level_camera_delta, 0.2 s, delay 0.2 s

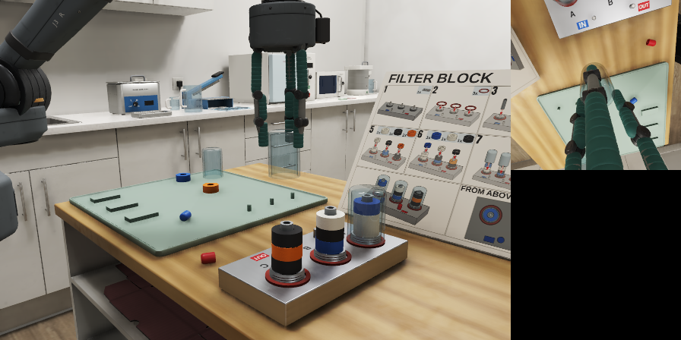R 44 100 681, 1 100 0, -36 0 -93, 50. Base. Camera 267, 0 22 98, 100 2 0

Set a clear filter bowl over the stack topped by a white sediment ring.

R529482406499466500494
